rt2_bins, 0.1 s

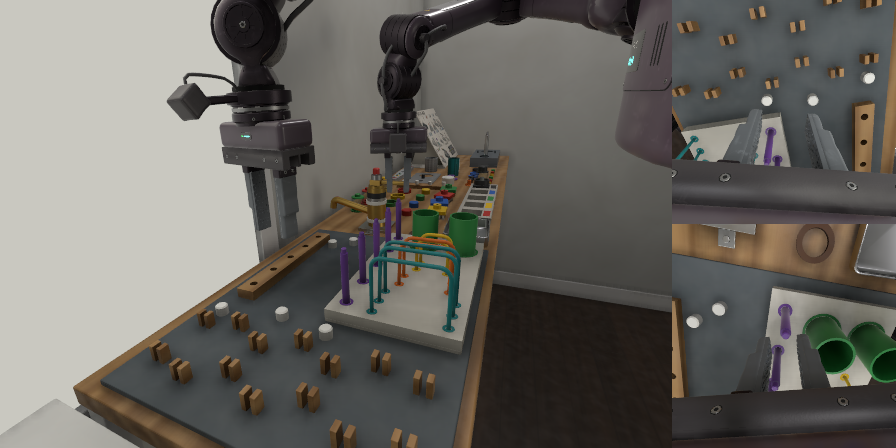R 463 -203 151, 0 0 -100, -96 -26 0, 23. L 502 175 191, 0 0 -100, 97 -25 0, 40. Base. Camera 249 496 327, 44 -83 -33, -89 -45 -5

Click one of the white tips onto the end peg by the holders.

0 136 129 128 128 128 123 161 128 128 128 128 128 128 161 128 128 128
